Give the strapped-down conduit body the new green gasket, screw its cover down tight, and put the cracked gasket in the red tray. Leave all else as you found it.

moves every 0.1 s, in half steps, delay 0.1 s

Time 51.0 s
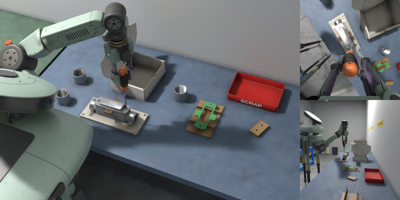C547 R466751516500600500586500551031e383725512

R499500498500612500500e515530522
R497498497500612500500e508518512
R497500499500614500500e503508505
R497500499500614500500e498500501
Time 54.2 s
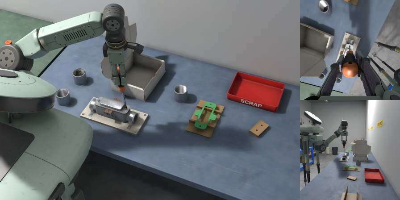C547 R465752516500600500500500400031e381723509

R504506498498382501500e503508507
R504506498498384501500e502504504
R502506499500384500500e498500501
R503506501500384500500e497500499
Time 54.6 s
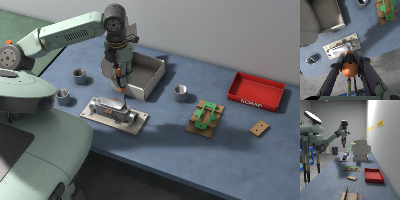C547 R466752516500600500576501435031e382723510

R503506501498382501500e501508506
R503506503498384501500e500506504
R502506504500386500500e498502501
R501506502500382500500e497502499
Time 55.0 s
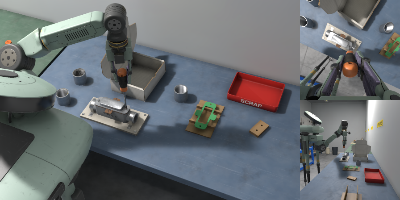C547 R466751516500600500599500516031e382723510

R501506502500382500500e497502499
R502506504500392500500e493484485
R499506503500434500500
R499506503500474500500
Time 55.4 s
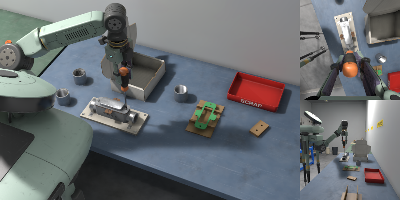C547 R467751517500600500558500582031e382721509

hold
R501506502
R500504500
R500500500
R500496500500506500500
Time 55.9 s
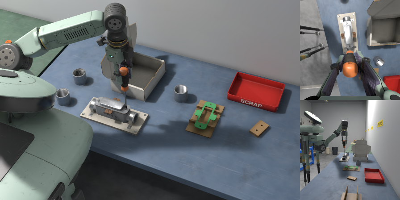C547 R467751517500600500554500584031e381720508

R499496498500548500500
R499496498500592500500
R499500498500608500500e524562553
R501502497500610500500e520548539
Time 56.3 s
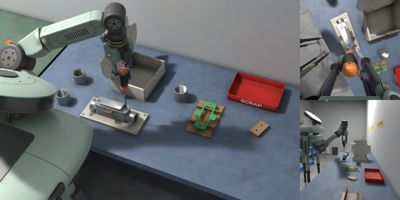C547 R466751517500600500581500559031e383725512

R499500498500612500500e515528522
R497498497500614500500e508518512
R497500499500612500500e503508505
R497500499500614500500e498500501
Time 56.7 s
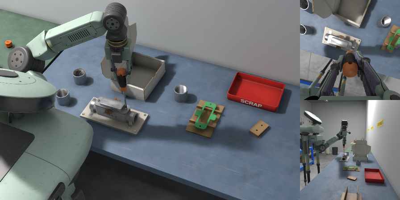C547 R466751516500600500598500479031e386733518

R497500499500612500500e497498499
R498500501499612498500e497500497
R499500503499614498500e497500497
R498500501500612500500e497500499
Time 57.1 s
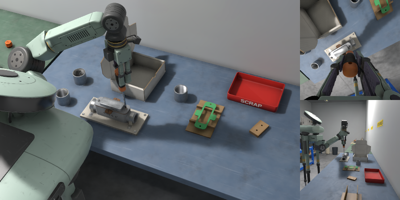C547 R466751516500600500537500407031e386733518

R498500501500614500500e497498499
R499500503500612500500e497498499
R499500503500616500500e497500499
R499500503500616500500e500502500
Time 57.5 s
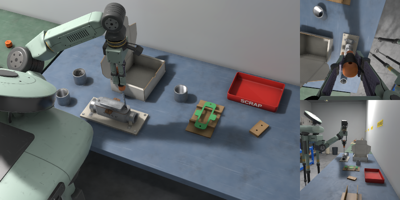C547 R465751516500600500464500407031e386733518

R499498503500614500500e500500500
R501498502500614500500e500498500
R501500502500614500500e502498499
R503500503500612500500e502498499
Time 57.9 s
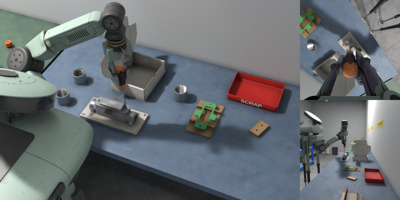C547 R465751517500600500405500468031e385733518

R503500503500612500500e503500501
R503500501500606500500e503500501
R500506500500564500500
R500510500500514500500e495500498
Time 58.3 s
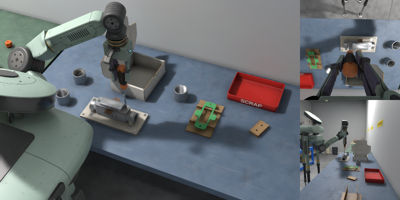C547 R466751517500600500413500550031e386733518

R497508499500454500500e481474478
R497506499501406502500e473450460
R497506499499384503500
R499506498499384503500e482458462
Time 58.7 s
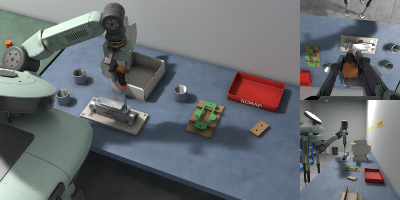C547 R465751517501600501403500525031e383728514

R499506498498380501500e494488487
R499506498498380501500e497502499
R499506498498382501500e499498498
R500506496498382501500e497496497
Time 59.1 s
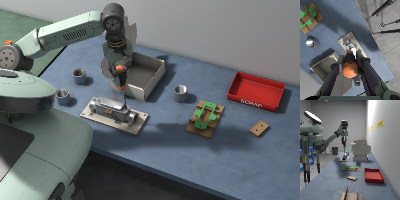C547 R465751517500600500420500441031e381722509

R501506497500382500500e498502501
R501506497498378501500e502506504
R502506499498382501500e501504502
R504506498498380501500e501502502
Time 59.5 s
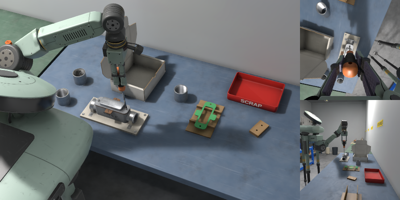C547 R465751516500600501495501400031e381722509

R504506498500380500500e503504505
R504506498500382500500e501506506
R503506501500380500500e501506506
R503506501500380500500e500506504
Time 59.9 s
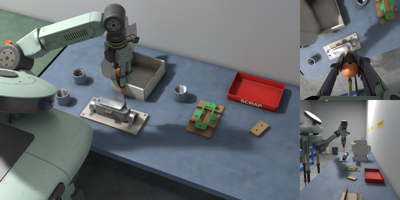C547 R466751516500600501582501443031e382722510

R503506503500382500500e499504503
R503506503500380500500e500506504
R502506504500380500500e500506504
R502506504500380500500e498504501
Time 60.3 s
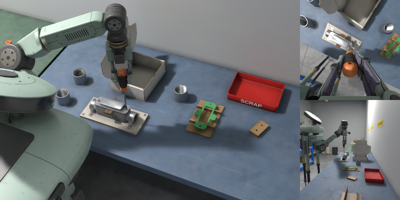C547 R466751516500600500596500527031e382723510

R500506504500380500500e493486485
R499506503500390500500e489472472
R499506503500428500500
R501506502500474500500
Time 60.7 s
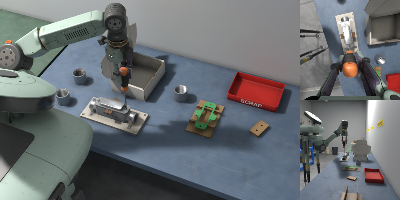C547 R466751517500600500546500589031e381718506

hold
hold
R500496500e501506506
R500488500500506500500e505508511
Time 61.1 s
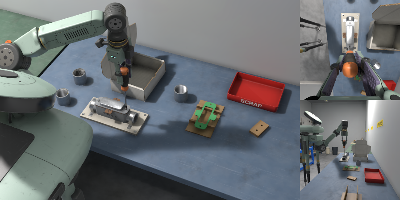C547 R467751517500600500542500591031e381719506

R499484498500546500500e510524526
R499486498500590500500e518546544
R500492500500610500500e525556550
R497494499500612500500e522544538
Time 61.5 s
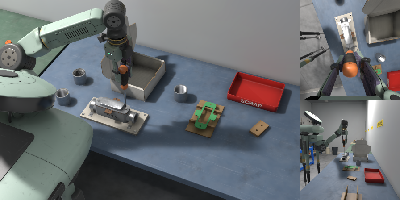C547 R466748517500600500578500563031e385727515

R489492501500612500500e504518514
R482490504500612500500e489498494
R476494509500612500500e478494486
R472498511500612500500e471498485
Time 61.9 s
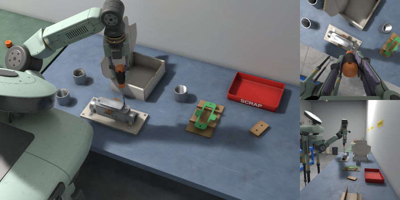C547 R464747517500600500600500493031e385729516

R466500513500614500500e466500483
R464500517500614500500e465500481
R460498518500614500500e464500479
R458498519500612500500e463498477
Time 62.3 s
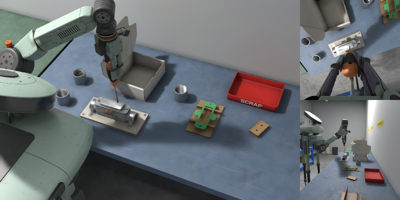C547 R457747520500600500559500420031e378729512

R458500519500612500500e465498476
R459500521500614500500e468498477
R463500519500612500500e470498478
R463500519500614500500e473498479
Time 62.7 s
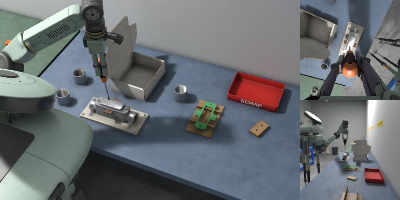C547 R448747524500600500479500402031e370729508

R468500517500612500500e478500481
R473500517500612500500e483500486
R478504515500612500500e487502491
R484508509500612500500e489506496
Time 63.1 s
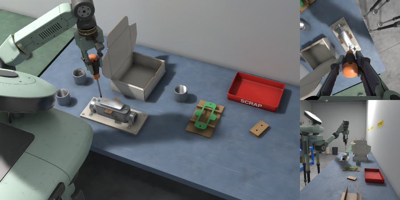C547 R441747529500600500412500453031e365729504

R492512506502614499500e493510499
R497512503502614499500e497510503
R501510502500614500500e501510506
R503508501500606500500e501508506
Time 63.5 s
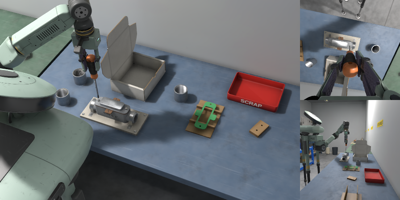C547 R438749530500600500411500546031e363732504

R502506499500564500500e500504504
R502502499500520500500
R500500500500504500500
hold
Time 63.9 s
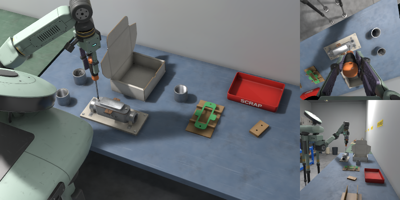C547 R439750530500600500436500577031e363733505

hold
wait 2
R500502500
R503508501
R503512501
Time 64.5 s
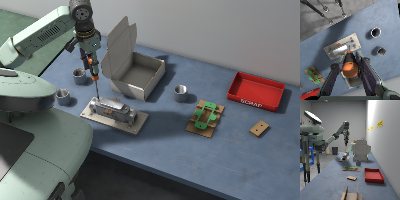C547 R439751530500600500436500577031e363733505

R500514500500494500500
R497510499502454499500e489480476
R496508502500412500500e486462460
R496508502500396500500e491474471
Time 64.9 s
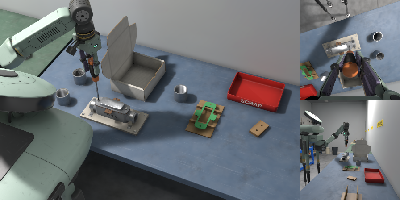C547 R439752530500600500420500560031e362731503

R496508500499390503500e496490486
R497506499499390503500e497500497
R497506499498390501500e497502499
R497506497498390501500e497502497
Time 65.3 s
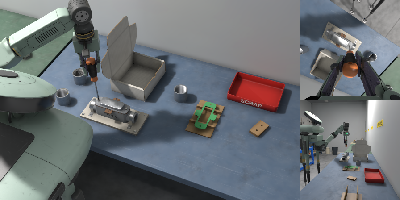C547 R438752530500600500402500482031e361728499

R497506497498392501500e498506501
R498506496499390503500e498502501
R500506496499390503500e499498498
R500506496498388501500e498502501
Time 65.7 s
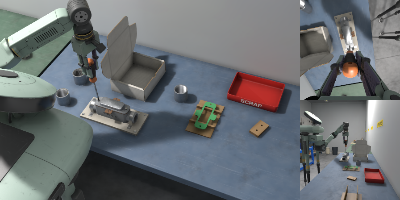C547 R438752529500600501446501416031e360728498

R501506497498392501500e498502501
R501506497498390501500e502502504
R503506497498390501500e501502502
R503506497498390501500e502504504
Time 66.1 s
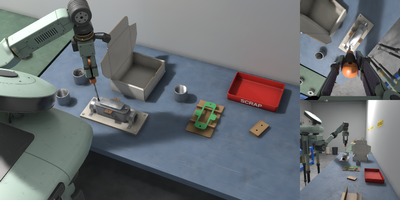C547 R438752529500600501536501407031e360728498

R504506498498390501500e502502504
R504506498498390501500e501500502
R504506500498390501500e502502504
R504506500498390501500e502502504
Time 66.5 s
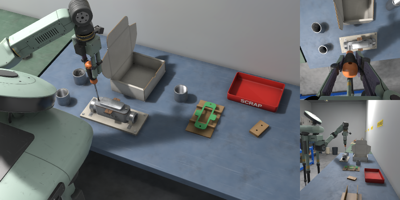C547 R439752528500600501589500454031e361727498

R503506501497390499500e501500502
R503506501499394498500e502504504
R503506503498390501500e502502504
R503506503498390501500e503504505
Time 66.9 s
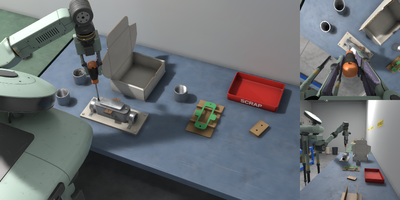C547 R439752529500600501594500534031e361727499

R502506504500390500500e500506504
R502506504500390500500e500502500
R500506504499398498500e498498496
R500506504500438500500
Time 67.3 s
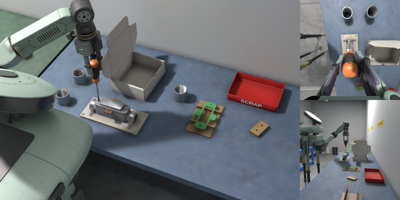C547 R440752529500600500539500592031e362727499

R501506502500478500500
hold
hold
R501500502e500510509
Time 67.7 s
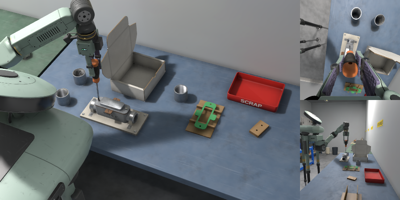C547 R440752530500600500522500598031e362726498

R500496500500508500500e503518516
R500496500499548498500
R501496497499590498500e505530526
R500498496500610500500e502514514
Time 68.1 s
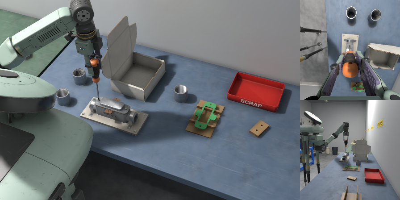C547 R440752529501600500545500589031e363730502

R497500495502614499500e499504503
R498500496502614499500e497500497
R497500499500612500500e498498496
R497500497500614500500e498498496
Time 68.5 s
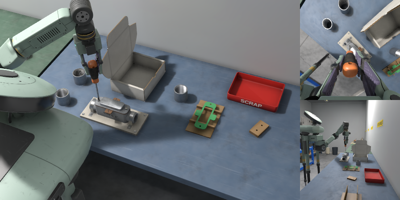C547 R439752529500600500599500513031e362732503

R497500497500612500500e497500497
R496498500500614500500e496492491
R496500500500614500500e496494491
R496500500500614500500e497500497
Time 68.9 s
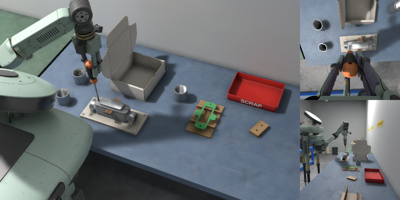C547 R438752528500600500581500441031e362731502

R496500502500612500500e498504501
R497500503500614500500e499504503
R497500503500614500500e501502502
R499500503500614500500e500500500
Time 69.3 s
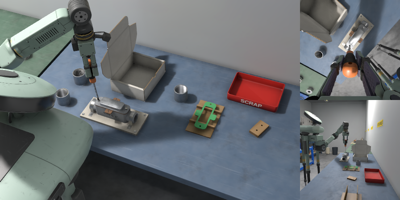C547 R438752529500600500498500400031e361732502

R500500504500616500500e500500500
R500500504500614500500e502496499
R500500504500614500500e502496499
R502498504500612500500e503498501
